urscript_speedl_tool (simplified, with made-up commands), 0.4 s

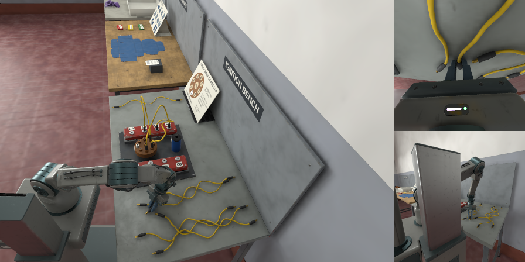R -133 1191 604, -32 89 -32, 72 1 -70, 14. Base. Camera 1210, 6 71 71, 100 -9 0

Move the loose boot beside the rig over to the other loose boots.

speedl(in_tool([0.001, 0.001, 0.002, 0.00, 0.01, 0.00]), a=5)
rq_move(188)
set_base([0.000, 0.000, 0.000])
